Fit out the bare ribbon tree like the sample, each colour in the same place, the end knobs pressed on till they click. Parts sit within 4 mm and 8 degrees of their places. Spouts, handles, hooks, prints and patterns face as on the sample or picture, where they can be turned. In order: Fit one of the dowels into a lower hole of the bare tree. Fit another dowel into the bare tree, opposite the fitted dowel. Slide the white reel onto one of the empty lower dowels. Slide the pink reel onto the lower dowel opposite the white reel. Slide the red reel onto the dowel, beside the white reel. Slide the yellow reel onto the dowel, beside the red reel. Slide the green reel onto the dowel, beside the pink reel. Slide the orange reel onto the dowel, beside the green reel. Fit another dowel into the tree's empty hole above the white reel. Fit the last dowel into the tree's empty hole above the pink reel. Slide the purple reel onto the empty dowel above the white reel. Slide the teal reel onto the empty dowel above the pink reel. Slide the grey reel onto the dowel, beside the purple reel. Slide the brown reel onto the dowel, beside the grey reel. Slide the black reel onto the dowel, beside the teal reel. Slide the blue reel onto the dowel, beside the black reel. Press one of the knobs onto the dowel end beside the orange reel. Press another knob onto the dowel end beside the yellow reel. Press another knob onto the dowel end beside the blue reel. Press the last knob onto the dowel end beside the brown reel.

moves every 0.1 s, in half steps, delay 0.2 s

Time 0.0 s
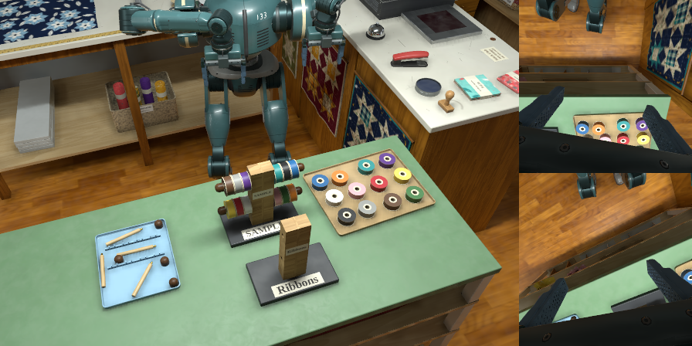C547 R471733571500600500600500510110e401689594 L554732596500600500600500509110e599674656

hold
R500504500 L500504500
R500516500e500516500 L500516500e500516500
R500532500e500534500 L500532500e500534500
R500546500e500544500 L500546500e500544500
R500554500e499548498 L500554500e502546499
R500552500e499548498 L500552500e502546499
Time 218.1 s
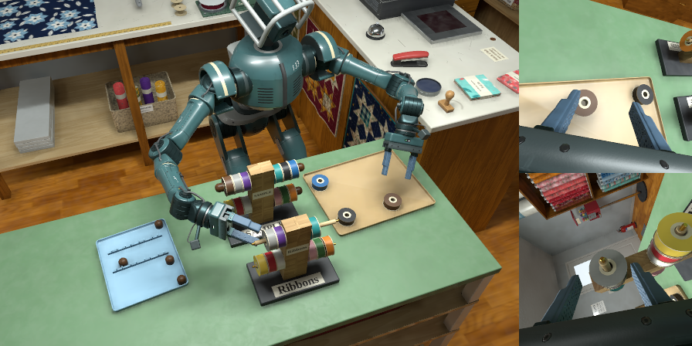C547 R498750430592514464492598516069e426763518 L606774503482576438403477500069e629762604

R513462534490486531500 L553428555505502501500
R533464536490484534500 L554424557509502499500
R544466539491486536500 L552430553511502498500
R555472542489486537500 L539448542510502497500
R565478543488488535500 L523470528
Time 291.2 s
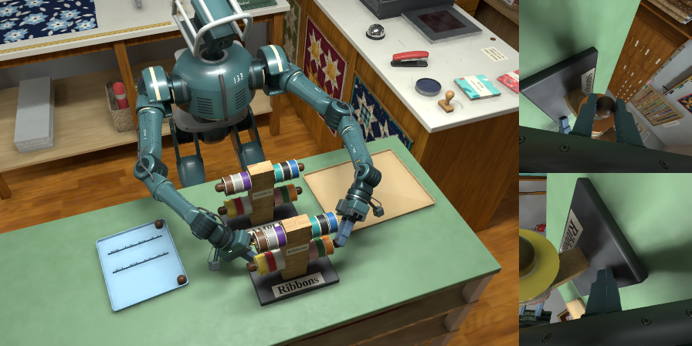C547 R501799438574566485435575512000e415769505 L554781443457551425518424438024e567757557

L493502495501502502500
L504502500501500502500
L511496512500498500500
L517488525
L514476536499498503500
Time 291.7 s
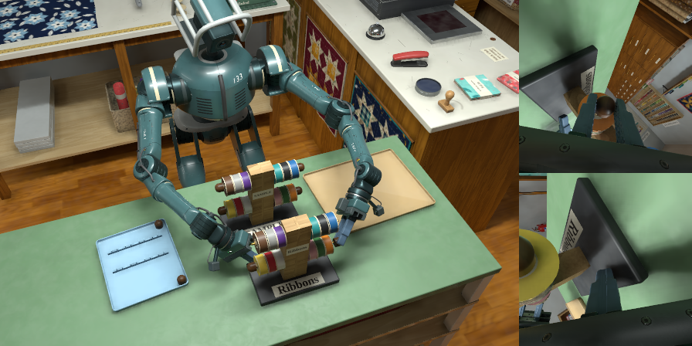C547 R501799438574566485436576512000e415769505 L554780443457551425518424438024e568757558

L505470541
L501474537500500504500
L501484525
L502496511
L502502499
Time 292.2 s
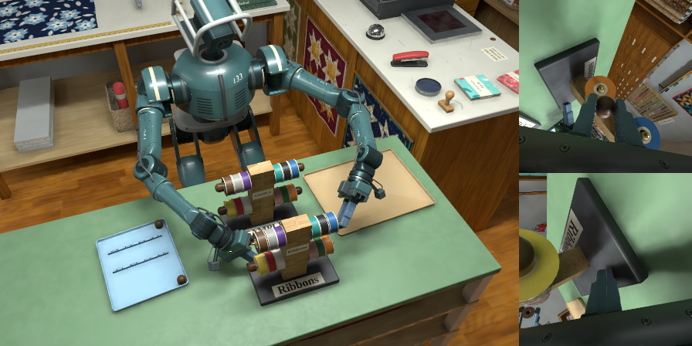C547 R501799438574566485436575512000e415769505 L556772454457549424521424439024e579755570

hold
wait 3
L503508494
L504510491
L504510491
hold
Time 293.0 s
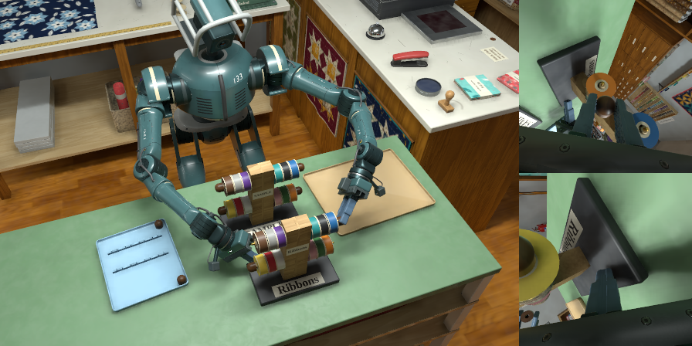C547 R501799438574566485436575512000e415769505 L556772454457549424521424439024e579754570

hold
L504508495
L503514489
L503522482502500499500
L503532470501500497500
L505540460501500497500
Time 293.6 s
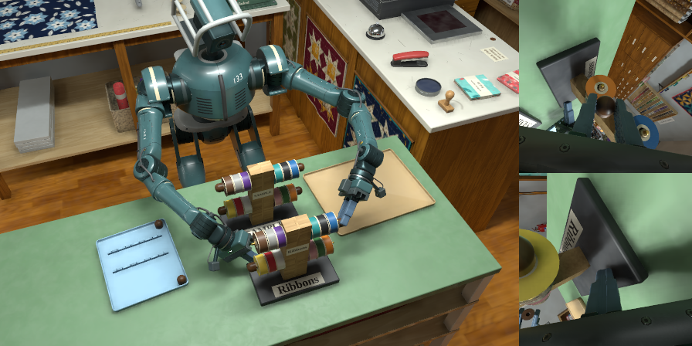C547 R501799438574566485436575512000e415769505 L557773454457549424521424439024e578755569

L502540460
L498532469502500499500
L493524476
L487516482502500499500
L485510486
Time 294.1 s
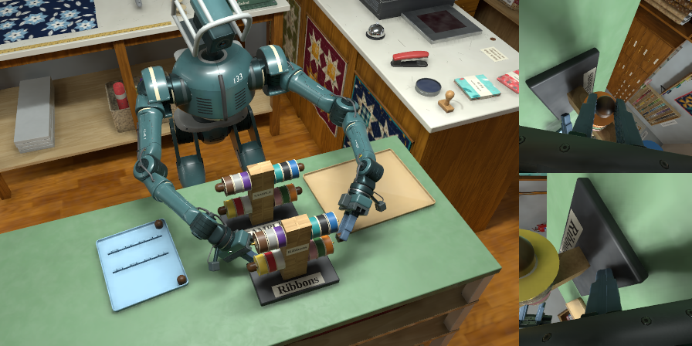C547 R501799438574566485436575512000e415769505 L556781446458551425519424438024e570758560

L486508487
L490506490
L495506491
L499506494
hold
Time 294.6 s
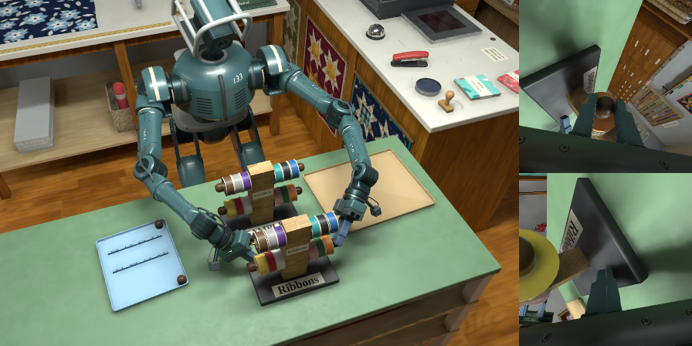C547 R501799438574566485436575512000e415769505 L553781443458551425518424438024e569758559

L501506495
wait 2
L499506494
L497506495
L494506494501502502500
L492508493
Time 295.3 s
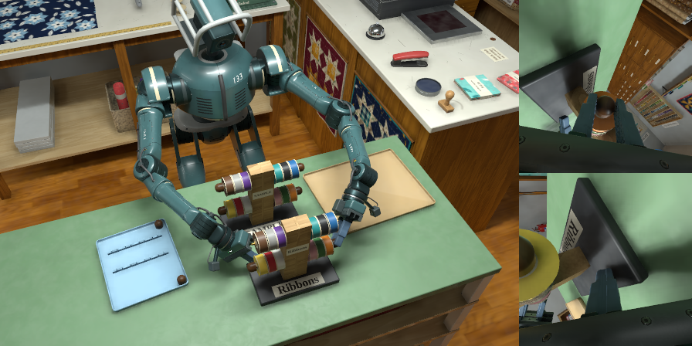C547 R501799438574566485435575512000e415769505 L552781443458551425519424438024e568758559

L490508494
L489508493500504500500
L487506494
L487506494501504502500
L484506493
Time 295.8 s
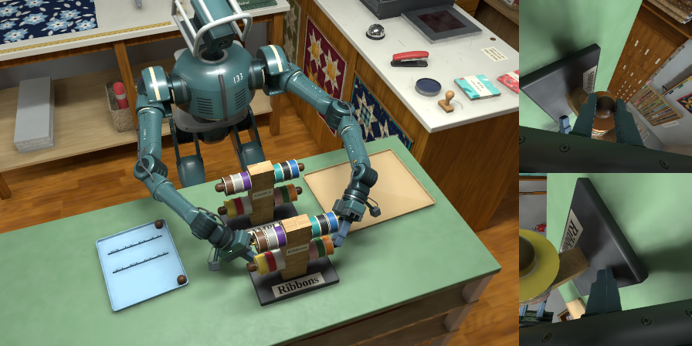C547 R501799438574566485435575512000e415769505 L552782443458551425518424438024e568758558

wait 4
L487506494
hold
L493506495501502502500
L495506496500500500500
L498506497
L501506497
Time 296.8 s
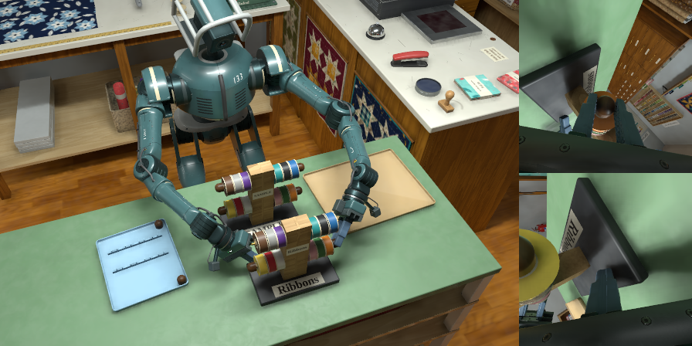C547 R501799438574566485435575512000e415769505 L552782443458551425518424438024e568758558

L502506496
L505506497
hold
L505506497502498499500
hold
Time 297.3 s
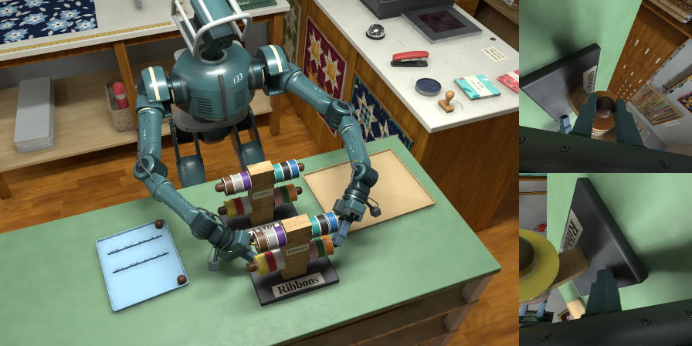C547 R501799438574566485436576512000e415769505 L552781443458551425518423438024e568758559

hold
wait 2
L500506496
L497506495501502502500
L493506492
L491508492501502502500
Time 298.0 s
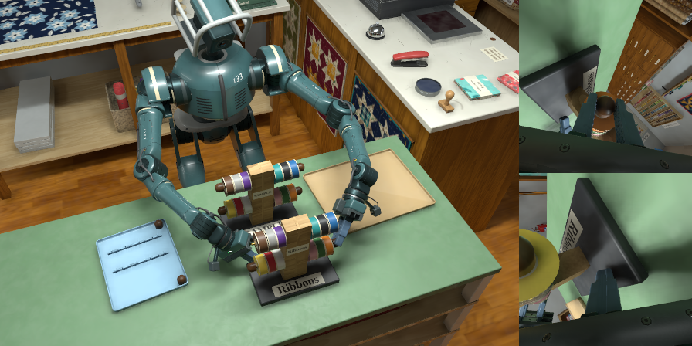C547 R501799438574566485436575512000e415769505 L552781443458551425518424438024e568758559

L489508493
L487508494
L486508492501504502500
hold
L484506493
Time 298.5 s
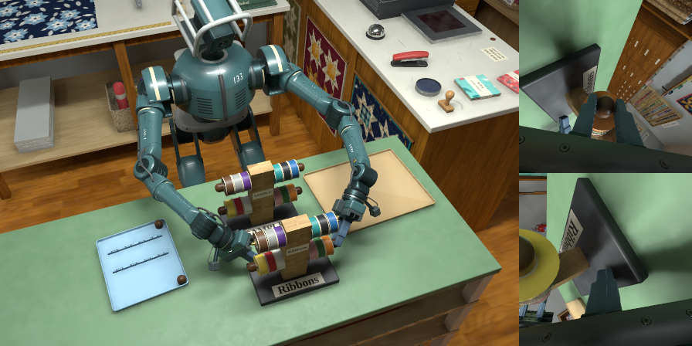C547 R501799438574566485435575512000e415769505 L552782443458551425518424438024e568758558

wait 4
L484506493
L487506494
L492506493500502500500
L495506496
L498506497500500500500
L502506496
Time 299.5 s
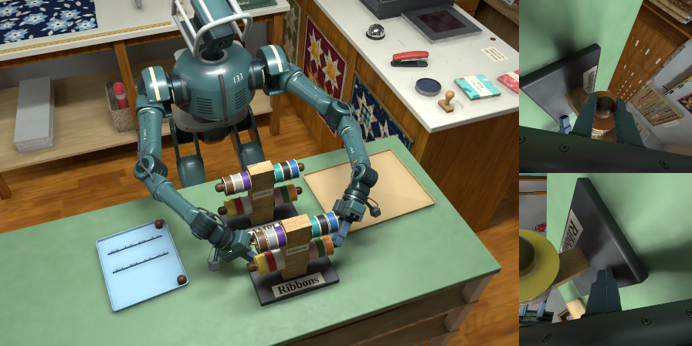C547 R501799438574566485435575512000e415769505 L552782443458551425518424438024e568758558

L503506498
L503506498
L505506497
L505506497
hold
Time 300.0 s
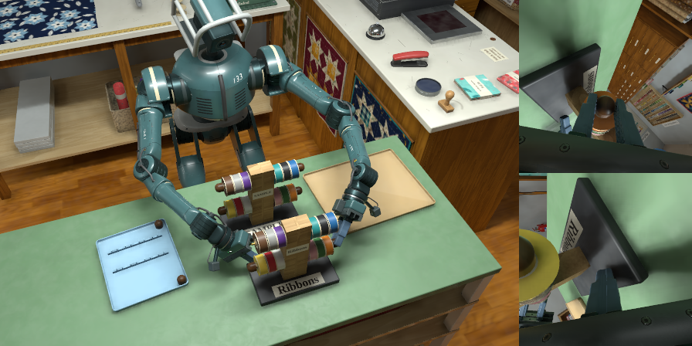C547 R501799438574566485436576512000e415769505 L552782443458551425518423438024e569758559

hold
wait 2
L500506496
L497506495
L493506492
L491506492501502502500
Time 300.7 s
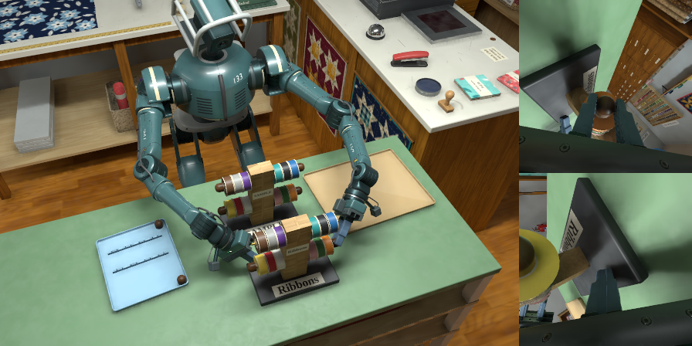C547 R501799438574566485436575512000e415769505 L553782443458551425518423438024e569758559

L489506493
L486506492501504502500
L486506492
L484506493
L483506491
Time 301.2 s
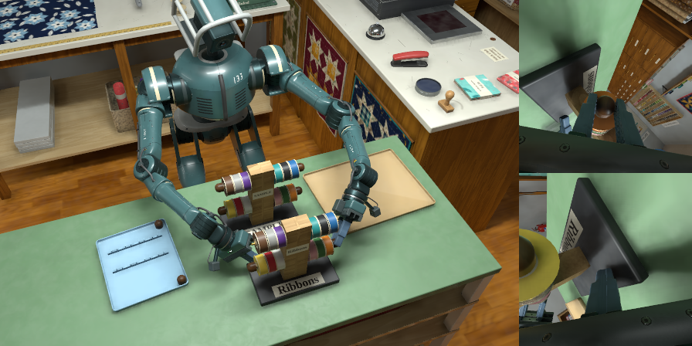C547 R501799438574566485435575512000e415769505 L552782443458551425518424438024e568758558

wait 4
L484506493
L487506494
L490506494501502502500
L495506496
L498506497500500500500
L501506497
L502506496
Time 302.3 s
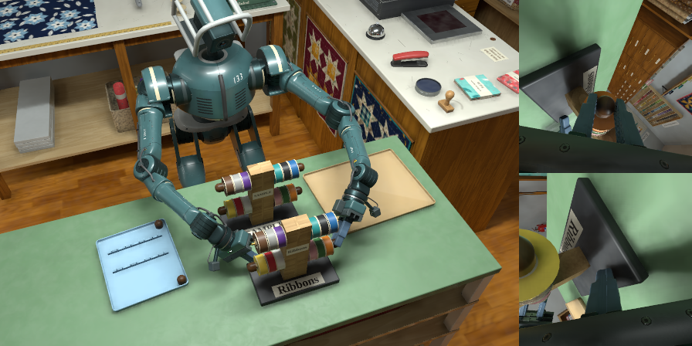C547 R501799438574566485435575512000e415769505 L552782443458551425518424438024e568758558

L505506497
hold
hold
hold
hold
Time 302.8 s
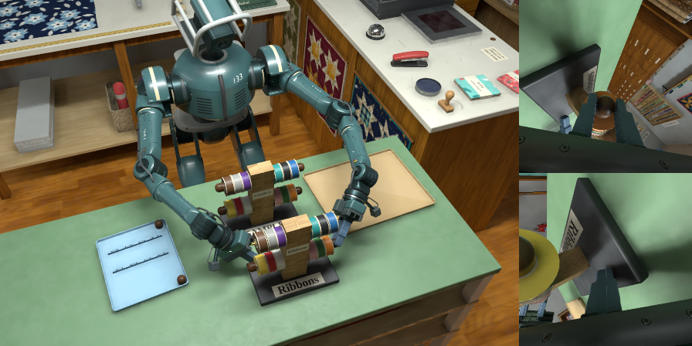C547 R501799438574566485436576512000e415769505 L553782443458551425518423438024e568758559

L502506496502500499500
hold
L497506495
L493506492501502502500
L489506493
L489506493501502502500
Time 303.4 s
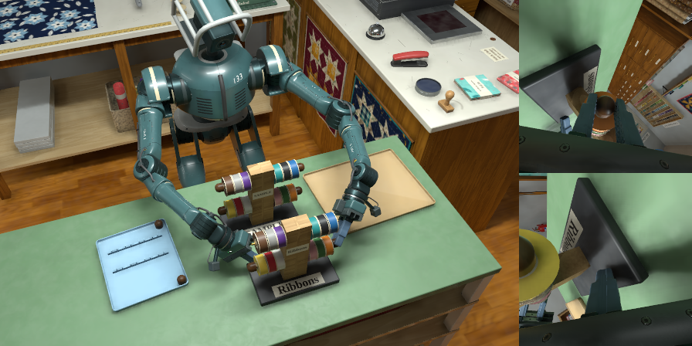C547 R501799438574566485436575512000e415769505 L552782443458551425518424438024e568758558

L484506493
L483506491501504502500
hold
L482506492499504503500
hold
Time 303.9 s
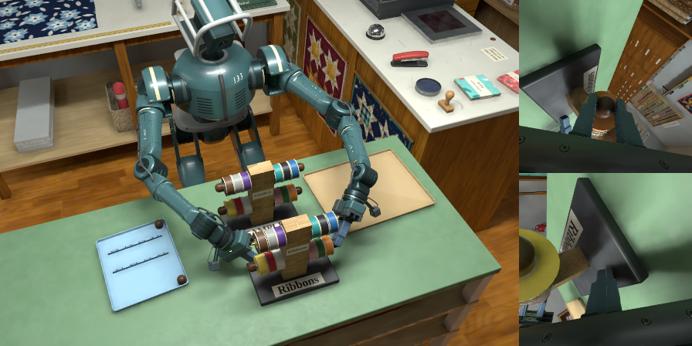C547 R501799438574566485435575512000e415769505 L552782443458551425518424438024e568758558

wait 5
L484506493
L490506494501502502500
L494506494502502499500
L498504497502500499500
L501504497
L502504496
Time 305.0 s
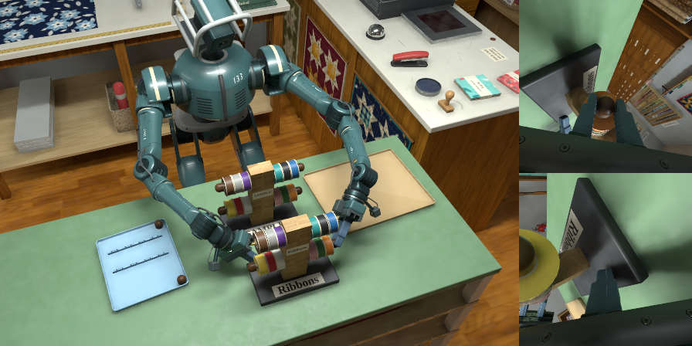C547 R501799438574566485435575512000e415769505 L552782443458551425518424438024e568758558

L505506497
hold
L505506497
hold
hold
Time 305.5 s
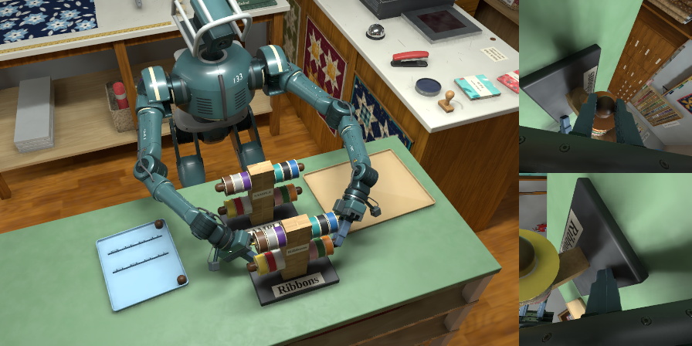C547 R501799438574566485436576512000e415769505 L553782443458551425518424438024e568758559

hold
hold
L503506498
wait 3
L499506494
L494506494
L492506493500502500500
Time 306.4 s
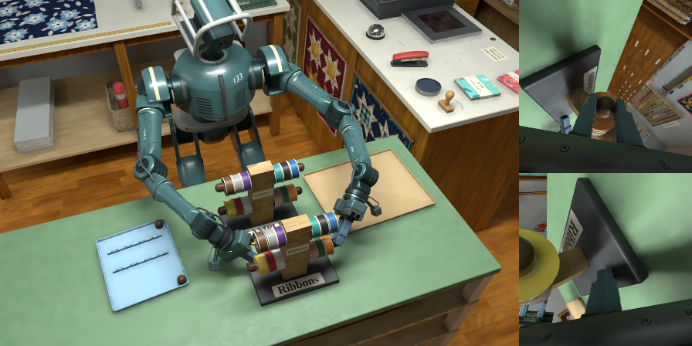C547 R501799438574566485436575512000e415769505 L553782444458551425518424438024e569758559

L489506493
L486506492501504502500
L483506491
L483506491
L482506492499504503500
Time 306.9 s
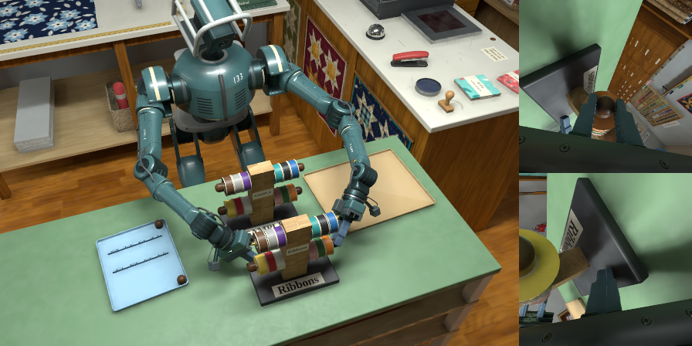C547 R501799438574566485435575512000e415769505 L552782443458551425518424438024e568758558

hold
L481506490
hold
hold
hold
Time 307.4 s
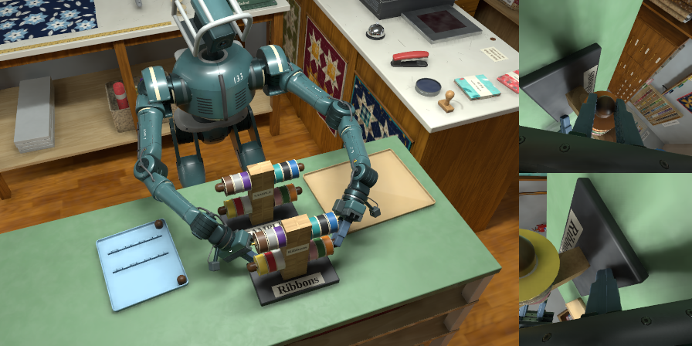C547 R501799438574566485435575512000e415769505 L552782443457550425518424438024e568758558

L482506492
L484506493
L490506494501502502500
L495504496502500499500
L500504496
L502504496
L503506498
L505506497
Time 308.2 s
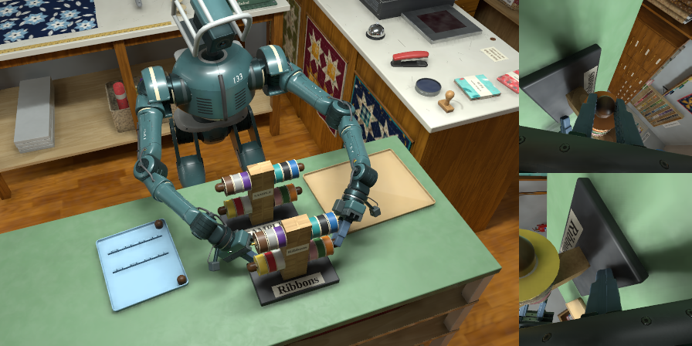C547 R501799438574566485436576512000e415769505 L552782443458551425518424438024e568758558

L505506497500498500500
hold
hold
L502506496
hold
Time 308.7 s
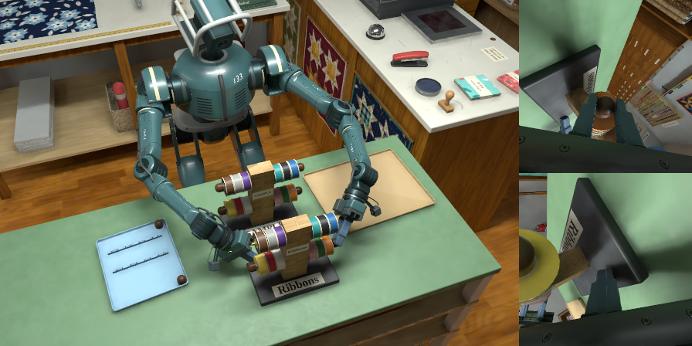C547 R501799438574566485436576512000e415769505 L553782443458551425518423438024e569758559

hold
L499506494
L494506494501502502500
L489506493
L486506492501504502500
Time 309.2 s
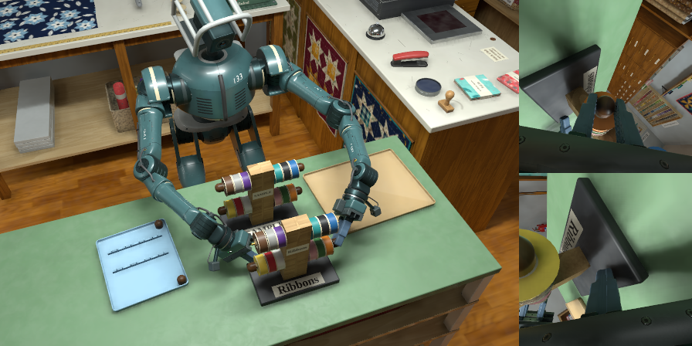C547 R501799438574566485436576512000e415769505 L552782443458551425518423438024e569758559

L483506491
L481506490501504502500
L481506490
L479506491
hold
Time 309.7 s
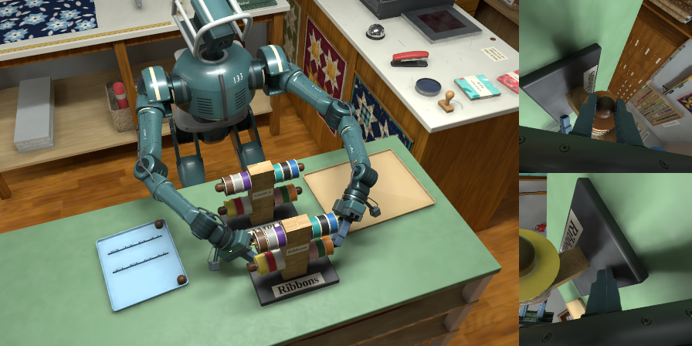C547 R501799438574566485435575512000e415769505 L552782443458551425518424438024e568758558

L479506491
L477506492501506502500
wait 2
L480506493
L483506494
L488506495500504500500
L494506497500502500500
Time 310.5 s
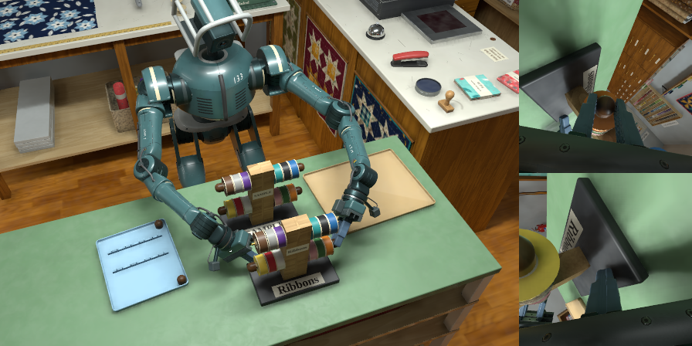C547 R501799438574566485435575512000e415769505 L552782443457551425519424438024e568758558

L498506497502500499500
L502508496
L505508497
hold
hold
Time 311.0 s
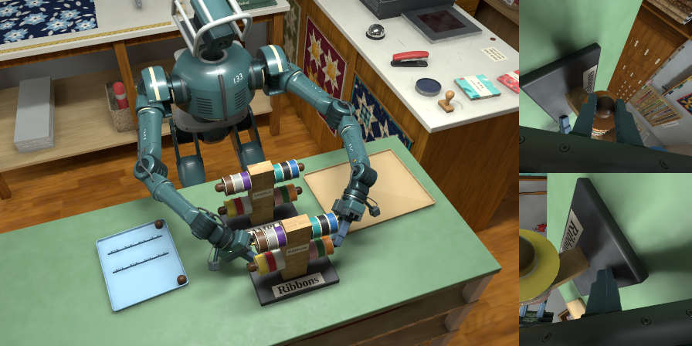C547 R501799438574566485436576512000e415769505 L552781443458551425518424438024e568758559

L505506497
hold
hold
hold
L500508496
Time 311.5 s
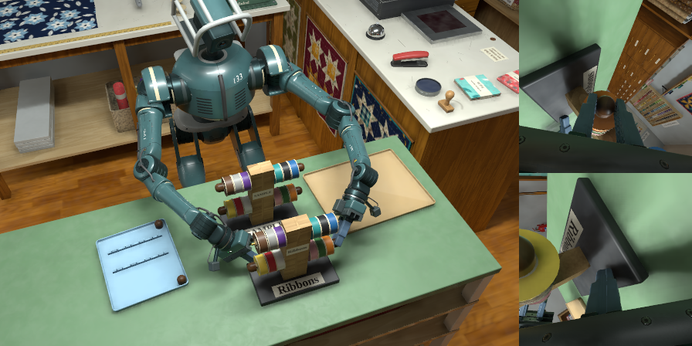C547 R501799438574566485436576512000e415769505 L553781443458551425518424438024e568758559

L497512495
L496520498504500502500
L497528502505500504500
L498528501
L501530502506502499500
L506528503507500496500
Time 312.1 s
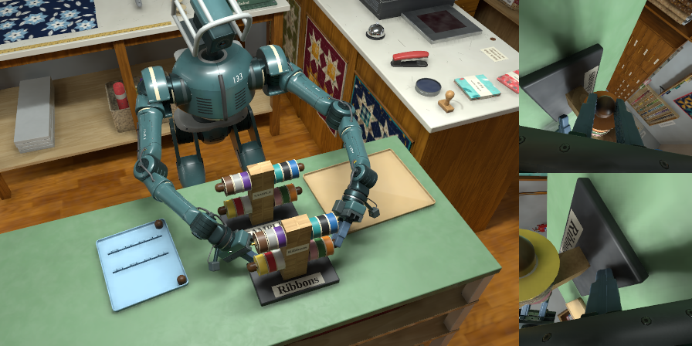C547 R501799438574566485436576512000e415769505 L552783443457549424522424439024e569759559

L515528505
L522528506507498496500
L528528505507496496500
L531528505
hold
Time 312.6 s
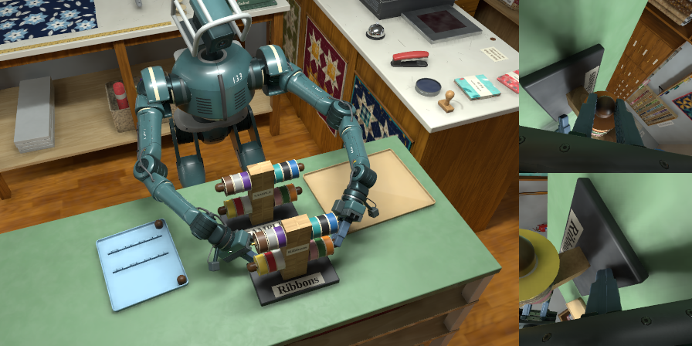C547 R501799438574565485436576512000e415769505 L552783444458549424523424439024e570760560

hold
L502506496502500499500
hold
L502504496
L501504495
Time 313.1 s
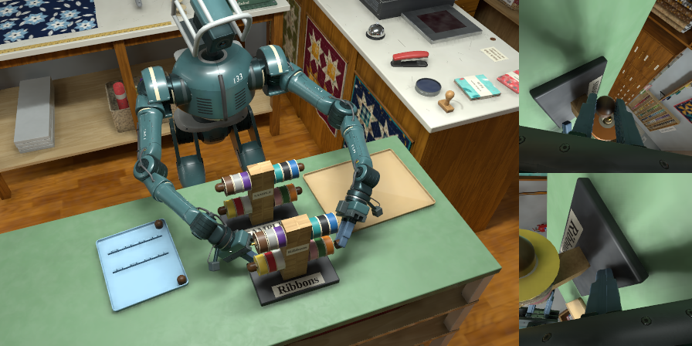C547 R501799438574566485436575512000e415769505 L556786445460552424522425437024e571759561

hold
L501502495
L502496492499502498500
L501488490497504499500
L498484489497506499500
L494488490499506498500
